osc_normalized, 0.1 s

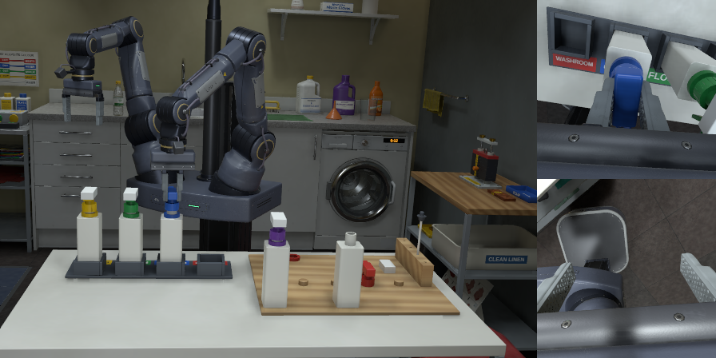R 307 -260 356, 0 0 -100, 0 -100 0, 110. L 482 170 215, 0 0 -100, 59 -81 0, 23. Base. Camera 1867 1034 635, -90 -38 -22, -40 91 5

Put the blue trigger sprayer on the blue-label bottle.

[0.000, 0.000, 0.000, 0.000, 0.000, 0.000, -1.00, 0.000, 0.000, 0.000, 0.000, 0.000, 0.000, 0.27, 0.000, 0.000, 0.000]
